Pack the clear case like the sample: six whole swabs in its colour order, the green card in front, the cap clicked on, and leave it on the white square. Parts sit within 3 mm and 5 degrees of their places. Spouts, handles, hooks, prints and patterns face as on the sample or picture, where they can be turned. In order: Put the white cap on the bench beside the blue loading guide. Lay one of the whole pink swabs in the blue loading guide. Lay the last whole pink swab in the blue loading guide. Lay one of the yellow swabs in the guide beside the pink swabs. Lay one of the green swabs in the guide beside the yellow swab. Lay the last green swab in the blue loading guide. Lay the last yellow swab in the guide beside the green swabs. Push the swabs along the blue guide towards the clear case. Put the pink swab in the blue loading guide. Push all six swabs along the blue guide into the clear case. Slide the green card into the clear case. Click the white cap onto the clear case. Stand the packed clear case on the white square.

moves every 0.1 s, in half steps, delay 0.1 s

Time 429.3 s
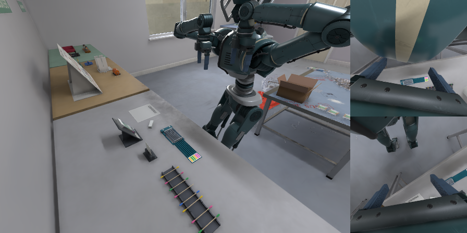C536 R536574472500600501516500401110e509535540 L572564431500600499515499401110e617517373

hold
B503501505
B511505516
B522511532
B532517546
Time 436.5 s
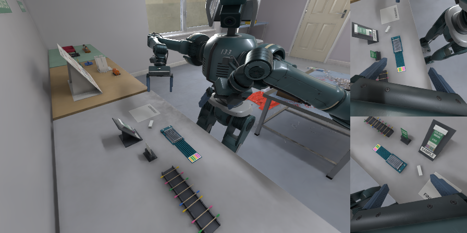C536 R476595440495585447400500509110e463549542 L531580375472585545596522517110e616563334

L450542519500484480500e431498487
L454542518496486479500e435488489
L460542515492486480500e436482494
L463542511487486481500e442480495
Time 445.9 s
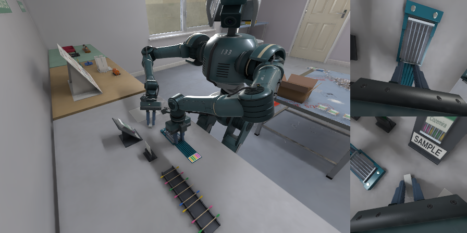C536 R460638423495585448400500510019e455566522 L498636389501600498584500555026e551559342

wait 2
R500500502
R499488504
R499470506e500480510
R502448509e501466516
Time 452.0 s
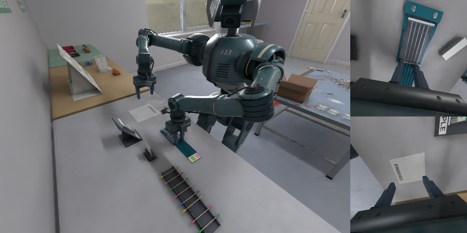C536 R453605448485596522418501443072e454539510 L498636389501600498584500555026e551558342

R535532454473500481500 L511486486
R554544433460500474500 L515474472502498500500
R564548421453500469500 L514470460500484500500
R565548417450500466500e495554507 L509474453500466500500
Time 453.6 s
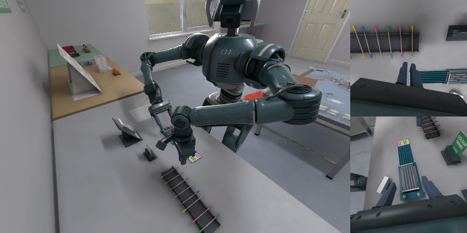C536 R487629407541571443418501443068e454572511 L500626349500600500464500593009e572554333

R500500500 L499498482500480500500
L500500490500490500500
L501500496500494500500
L500500498
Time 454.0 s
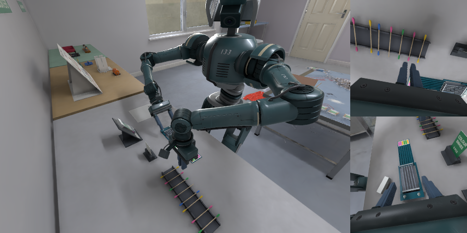C536 R487629407541571443418501443068e454572511 L500625344500600500447500585009e573554333

hold
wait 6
R502500498
hold
hold
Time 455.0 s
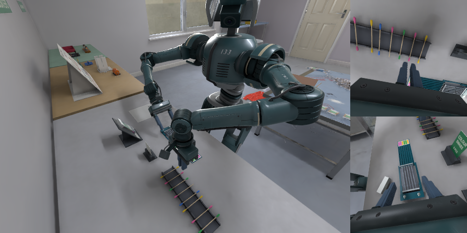C536 R487629407540571443418501443068e453572510 L500625344500600500446500584009e573554333

hold
R505508493
R511520486
R511530484
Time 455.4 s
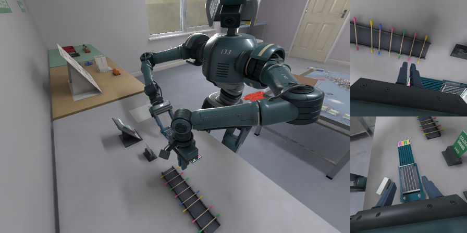C536 R488630405541571443418501443068e453573510 L500625344500600500446500584009e573554333

R509532483
R508524489
R503514494
R502508498
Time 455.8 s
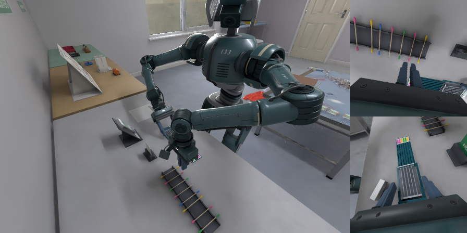C536 R490636403541571443418501443068e454576505 L500625344500600500446500584009e573554333

R502504498
hold
hold
R500500500500498500492
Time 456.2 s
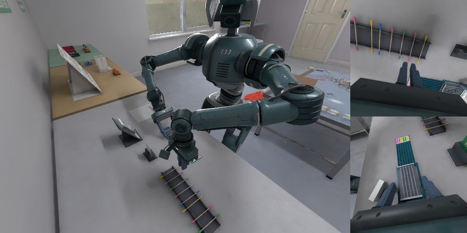C536 R490637402541571443418501443068e454577505 L500625344500600500446500584009e573554333

hold
hold
R500500500500500500492
hold
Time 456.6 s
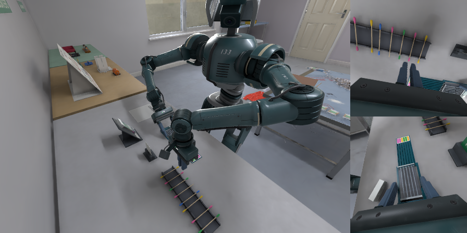C536 R490637402541571443418501442055e454577505 L500625344500600500446500584009e573554333

R498500500500500500492
hold
hold
hold
R500500500500502500492
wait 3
R497498504
R495496505
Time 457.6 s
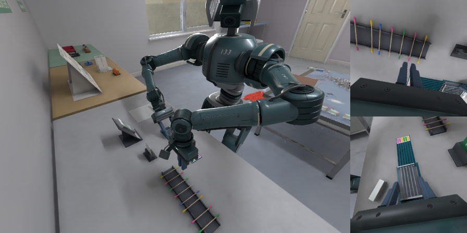C536 R490637402541571443418501442051e454577505 L500625344500600500446500584009e573554333

R494492509
R491490513
R489488514
R489486516
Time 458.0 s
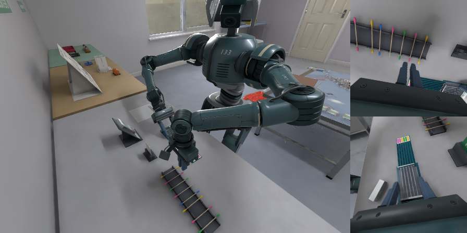C536 R490637402541571443418501443051e454577505 L500626343500600500446500584009e573554332

R488486518
R486486518
hold
R486486520
hold
R486486520502500502500
hold
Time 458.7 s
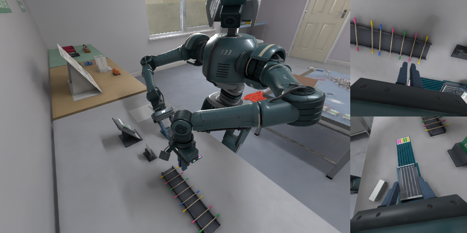C536 R490637402541570442418501443051e454577506 L500626343500600500446500584009e573554332

hold
L501508504
L501520506498500500500
L501532506e491504502
L500538508e491506502
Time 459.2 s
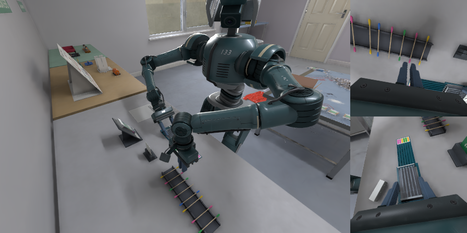C536 R490637402541570442418501443051e454577506 L500629344500600500446500584009e573555333

L501530506e489512502
L501518504e496514499
L499508504498500500500
L501504504
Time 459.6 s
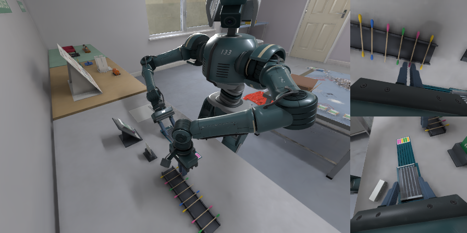C536 R490637402541570442418501443051e454577506 L500635344500600500446500584009e572557333

hold
L499500504500500500497
hold
hold
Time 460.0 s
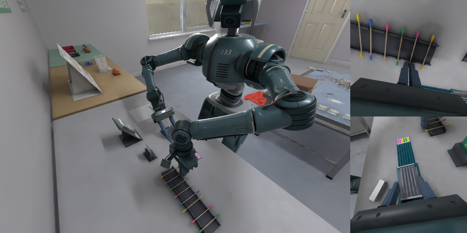C536 R490637402541570442418501443051e454577506 L500636344500600499446501584004e571558333

hold
L501494504
L501482504500500500496
L499470506500502500500
L502464513498512500500
L508466522498526500509
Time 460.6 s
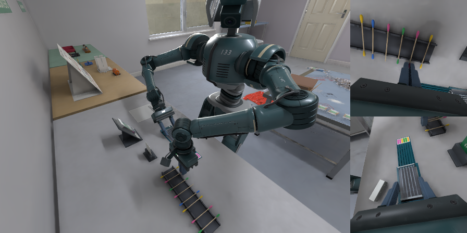C536 R490637402541570442418501443051e454577506 L500633344500600500447500585003e572557333

L514476533500542500500
L516490542500556500500
L518498546500562500500
L520500547500564500500
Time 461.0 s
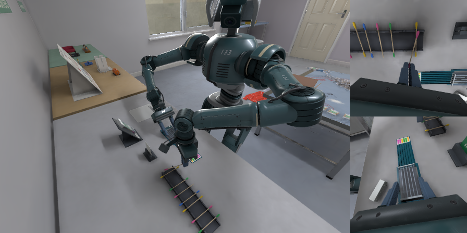C536 R490637402541570442418501443051e454577506 L503629350500600499475501597004e574555332

L521500549500564500500e502492500
L521500549500564500500
L519498548500564500500
L520498547500564500500
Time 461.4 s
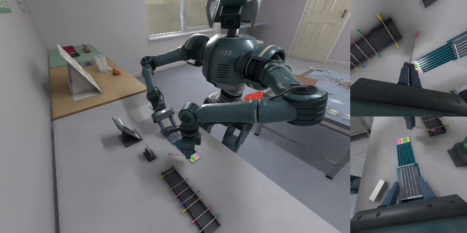C536 R490637402541570442418501443051e454577506 L508629360500600499524501597004e575554332

L520500547500564500500
L519502548500564500500
L516508546500558500500
L513516539500548500500
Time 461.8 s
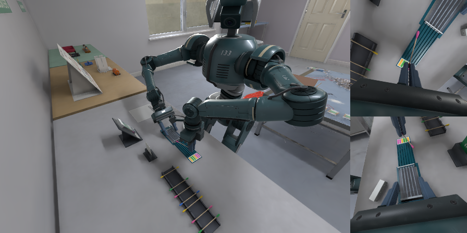C536 R490637402541570442418501443051e454577506 L512630369500600500567500574004e574554332

L509522526500532500500
L503522515498514500500e489506502
L500516510500504500500e491504502
L499510506e493500503
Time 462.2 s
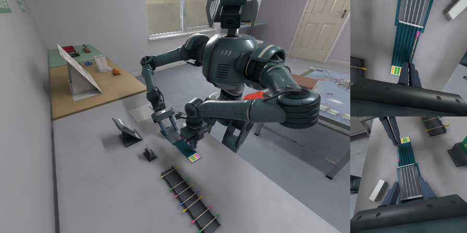C536 R490637402541570442418501443051e454577506 L514634374500600500584500554004e572556333

Le500500500
L499498504498500500500
hold
hold
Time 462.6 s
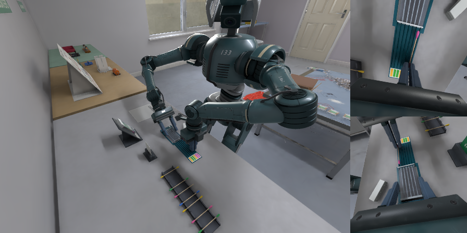C536 R490637402541570442418501443051e454577506 L514636375500600500584500554004e571557333

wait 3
L499496506
L500496508
hold
hold
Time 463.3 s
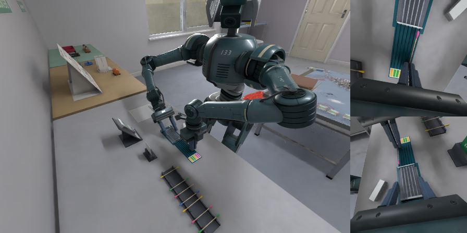C536 R490637402541570442418501443051e454577506 L514636375500600499584500554004e571556333

hold
R486486520 L499500504
R486484520504502503500 L499504504
R486482520 L501504504
R486482522504502503500 L501502504
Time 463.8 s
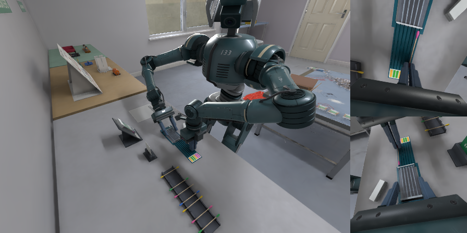C536 R490636402541571443418501443051e454577506 L514637375500600499584500554004e571557333

R488480522504504503500
L499498504500500500510
R488480522504502503500 L499498506500500500505
hold
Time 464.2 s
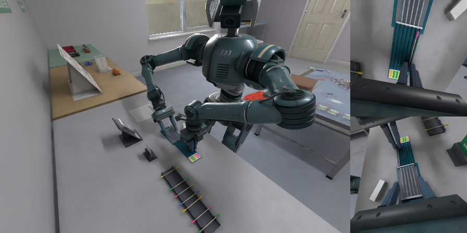C536 R490636403540572443417501444051e454576506 L514637375500600500584500554009e571557333

R488482520
L501494504
L501484504
L500472500500498502500
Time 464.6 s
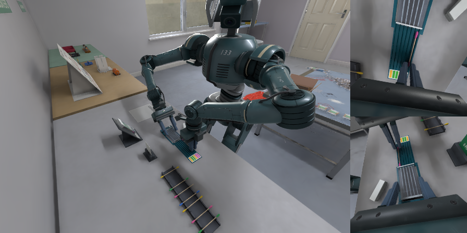C536 R490636403539572443417501444051e454576506 L514636376501600500584500554009e571557333

L503468486500488502500
L506470469498476500500
L508480447498460498500
L508490428498446500500
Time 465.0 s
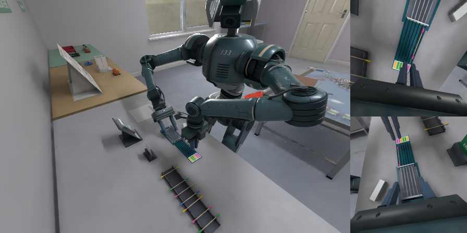C536 R490636403539572443417501444051e454576506 L515630370500600500576500565009e575555332

L510496418498440500500
L512496415500438500500
L512496415500438500500e542498496
L512496417498438500500e531496498
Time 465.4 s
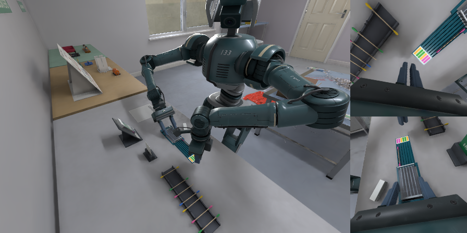C536 R490636403539572443417501444051e454576506 L517630351500600500539500592009e586555330

L510494416498440500500e525500499
L512494417498440500500e518502499
L512494415498438500500e516502499
L512494417498440500500e512502500
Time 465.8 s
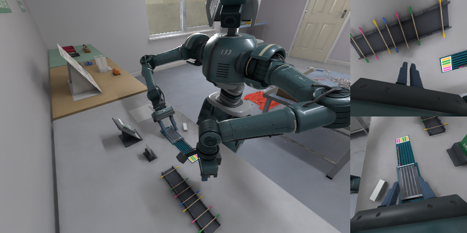C536 R490636403539572443417501444051e454575506 L519629332500600500492500600009e592555330

L510496425498444500500e502498500
L509494434498450500500
L505494454498464500500
L505494473498478500500
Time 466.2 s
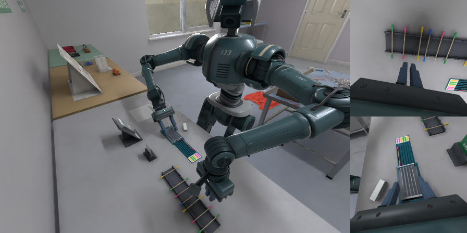C536 R490636403539572443417501444051e454576506 L521629315501600500453500588009e593555330

L502494488498490500500
L501496496498496502500
L500496500498498502500
L500496502498498500500
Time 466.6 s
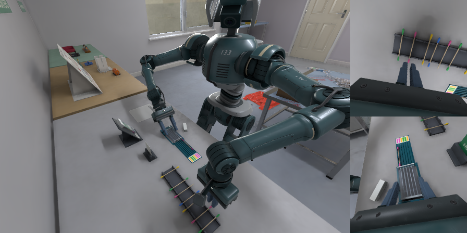C536 R490636403539572443417501444051e454576506 L521629312500600500447500585009e593555330

hold
hold
L501496504
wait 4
L501494506
hold
hold
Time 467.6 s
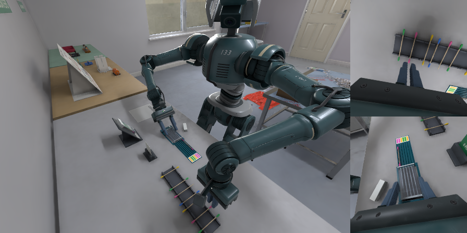C536 R490636403539572443417501444051e454575506 L521629311501600499446501584009e593555330

hold
L501506504
L501518506500500500500
L502524509
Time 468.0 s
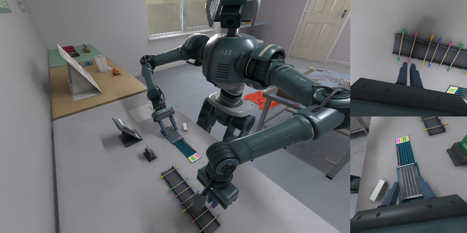C536 R490636403539572443417501444051e454575506 L521630312500600499446501584009e593555330

L501520506
L501512506
L501504506
L501500504
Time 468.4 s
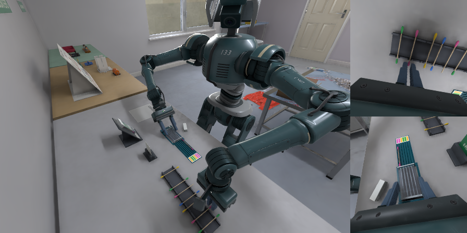C536 R490636403539572443417501444051e454575506 L521635312501600500446501584009e592557330

L499498504500500500497
hold
hold
L501496504
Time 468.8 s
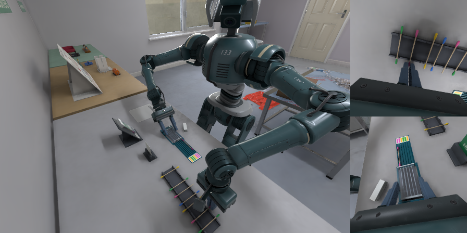C536 R490636403539572443417501444051e454575506 L521635312501600500446500584004e591557330

L501494504
L501482504
L499468506500502500496
L497462518500510500500
L496464534498522500500
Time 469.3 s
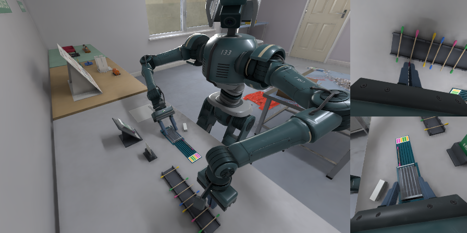C536 R490636403539572443417501444051e454575506 L521632312501600500447500585004e592556330

L493476558498538500509
L489492577500552500500
L487498587500560500500
L487498591500564500500
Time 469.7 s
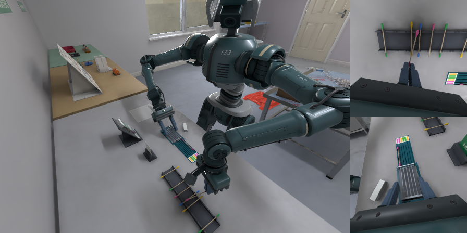C536 R490636403539572443417501444051e454575506 L520628323501600499472501596004e593555330

L487498591500564500500e482492501
L487498591500562500500
L487498591500562500500
L486500593502564500500
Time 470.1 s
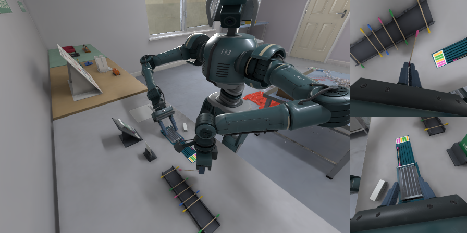C536 R490636403539572443417501444051e454575505 L517628342501600499520501598004e589554330

L488498593502564500500
L489498591500562500500
L488502585500558500500e454496507
L489508577500552500500e453498509
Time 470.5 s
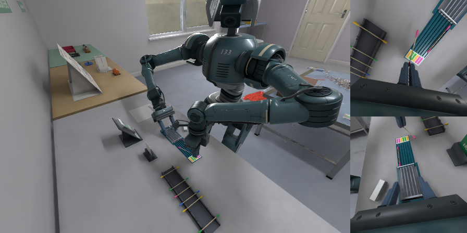C536 R490636403539572443417501444051e454575505 L514629362500600499564500577004e580554331

L491520557500536500500e464506507
L495530536500522500500
L497524518
L498514508
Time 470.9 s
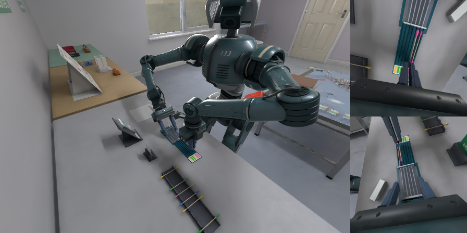C536 R490636403539572443417501444051e454576506 L513634374501600499584500555004e571556333

L501508506
L501504504
hold
hold
